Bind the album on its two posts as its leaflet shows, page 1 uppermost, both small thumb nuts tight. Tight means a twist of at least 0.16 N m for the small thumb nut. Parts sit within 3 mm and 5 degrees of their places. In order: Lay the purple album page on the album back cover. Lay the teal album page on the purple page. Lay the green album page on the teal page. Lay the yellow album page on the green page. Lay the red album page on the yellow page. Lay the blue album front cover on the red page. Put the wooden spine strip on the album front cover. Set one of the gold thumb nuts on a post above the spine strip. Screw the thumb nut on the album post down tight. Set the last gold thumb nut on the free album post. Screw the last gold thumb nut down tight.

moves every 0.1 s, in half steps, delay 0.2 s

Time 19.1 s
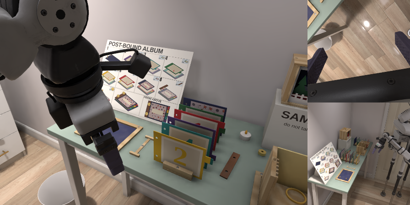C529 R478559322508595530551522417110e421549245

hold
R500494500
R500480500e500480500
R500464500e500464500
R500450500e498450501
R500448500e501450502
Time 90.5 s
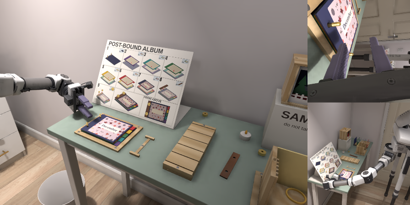C529 R440603418569522431520403488035e379559376

R509472493513506496500
R525464485527514493500
R545470475536520488500
R565482465548528485500
R579498457555530483500
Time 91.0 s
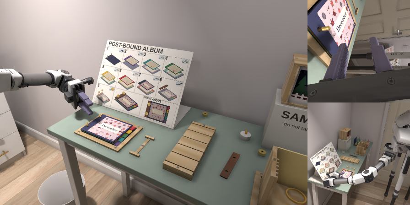C529 R441600417568525431518403482035e377554375

R587506455559532481500
R587508455559532481500e501482504
R588506457557532482500e506484507
R588506457557532482500e508486508
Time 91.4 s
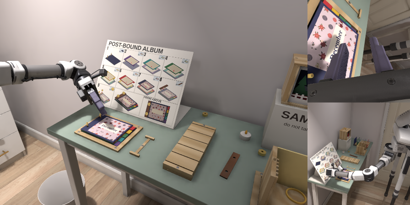C529 R457598409556545431498417444035e375551375

R590506458559532481500e511488509
R590508458559532481500e516484514
R591506460559532481500
R591506460557528482500
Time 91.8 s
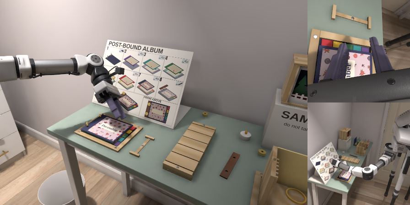C529 R474599400548565441473447419035e377547377

R593502462551518484500
R593502462542504486500
R598502463531480491500
R598504463519460493500
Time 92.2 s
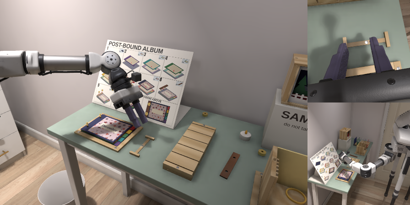C529 R493600393547579461453485413035e382544380

R588502465509450493500
R577500470503448495500e556446524
R568500475501450496500
R564500476499452496500
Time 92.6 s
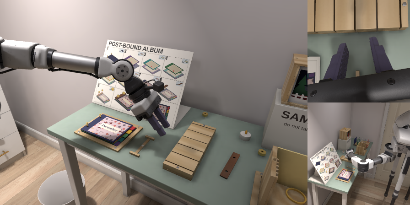C529 R510600386556581482467502406035e390535385

R566502475499452496500
R572500474501448496500
R581500471503440495500
R589500469502434493500
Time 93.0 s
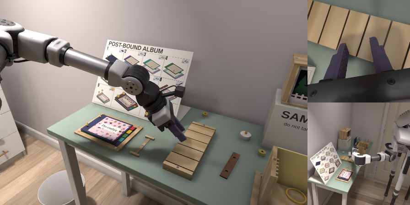C529 R526600379561579504503503400035e403530390

R590502467502430493500
R588510467502430493500
R581522469502434493500
R569532472503440495500
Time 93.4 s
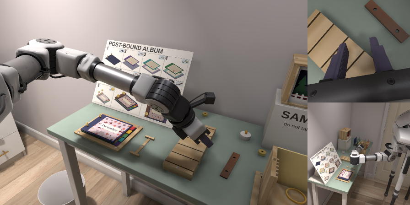C529 R543600373557576530544502410035e427544394

R550530480503454497500
R533522485501468498500
R515512494
R503506497500494500500
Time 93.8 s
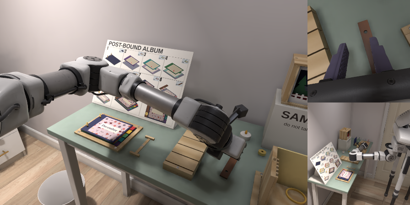C529 R557605367544574551576500434035e457554389

hold
R500500500
hold
hold
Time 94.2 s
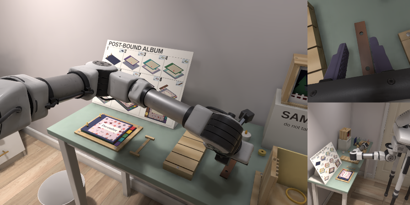C529 R559606366541573555580500440035e461556387

R504516499
R506530498
R508540498
R506538500
R504528501
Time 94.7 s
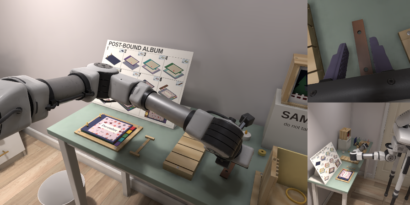C529 R560610366541573555580500440035e462558387

R503518503500500500465
R501508502
hold
hold
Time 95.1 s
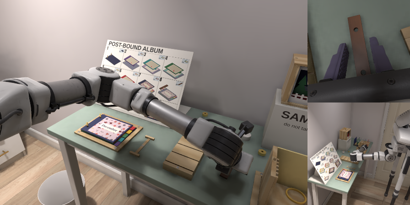C529 R561615366541573555580500440035e463560386

hold
hold
R499500502
R497488503
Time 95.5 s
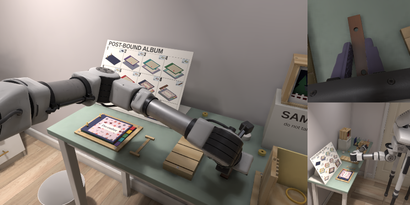C529 R561615366541573555580500440021e463560386

R492472508
R475452523500498500500
R454444544e443460528
R426450564500496500500
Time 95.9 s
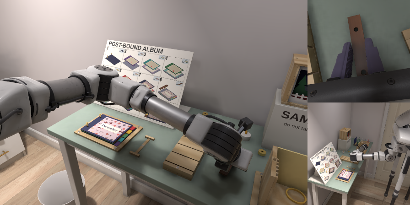C529 R559612367541573555580500440021e462559386

R407462576500496500500
R395478577500496500500
R388490575500496500500
R385500571500496500500e359482502
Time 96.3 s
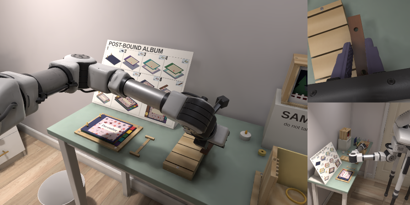C529 R547603378540573555581500442021e446553392

R383500572500496500500
R382500568500496500500
R380500562500496500500
R379500557500496500500e359476454
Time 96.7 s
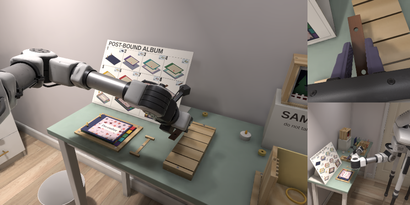C529 R521602395538573557583500444021e417549393

R375500549500496500500e364468442
R371500542500496500500
R369500536500496500500
R368500534498496501500e379466407
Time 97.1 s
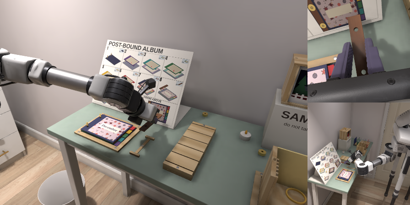C529 R499602405537573558584500446021e389545384

R368500534500494500500e391460399
R372500531e409460397
R377504528500496500500e422462397
R388508523e439464407
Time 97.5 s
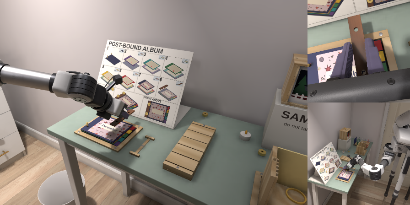C529 R470602413535573559586500449021e364538366

R403510517500496500500e453470420
R428508510
R454506505
R478502502
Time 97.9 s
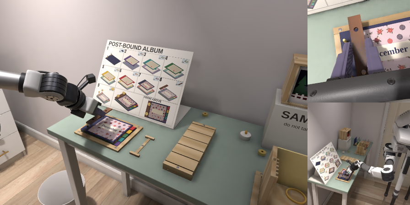C529 R448604417534573559587500451021e351532347

hold
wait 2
R501502502
R497506505
R495510505
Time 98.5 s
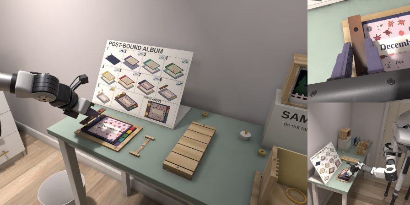C529 R444604417534573560587500451021e349530342

R496510507
R497510505
R499510502
R500512500
